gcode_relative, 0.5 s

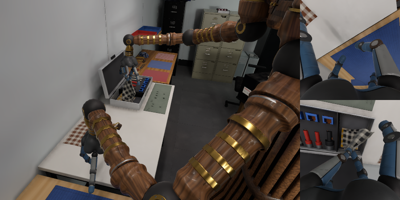R 746 -529 1035, 0 0 -100, 60 80 0, 0, tips 0 -5 181, 115 0 177, 1 13 182, -115 0 177. L 652 204 965, 0 0 -100, -98 -20 0, 50, tips 0 35 179, 146 0 157, 0 -34 179, -143 0 160. Base. Camera 363 699 1640, 14 -84 -53, -98 -20 6

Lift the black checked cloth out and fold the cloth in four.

T1 G91 G1 X4.5 Y4.2 Z75.2 A-0.1 B-0.2 C-11.6 S0.0
T2 G91 G1 X0.0 Y0.0 Z0.0 A0.0 B0.0 C0.0 S49.7
